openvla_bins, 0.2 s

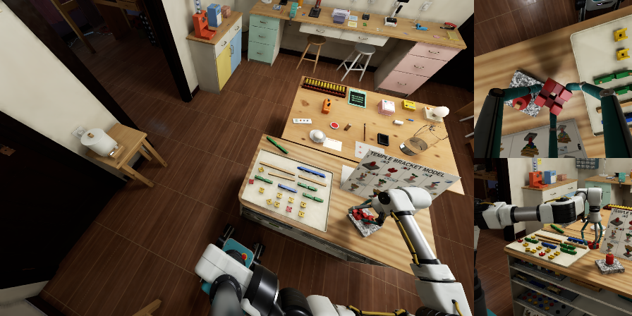R 642 291 836, 0 50 87, -36 -81 46, 60, tips 0 -34 199, 32 19 199, -32 19 199. Base. Camera 1006, -1 -48 -88

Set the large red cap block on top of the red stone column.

143 126 128 128 126 125 64 128 128 128 128 128 128 128 128 128 128 128 128
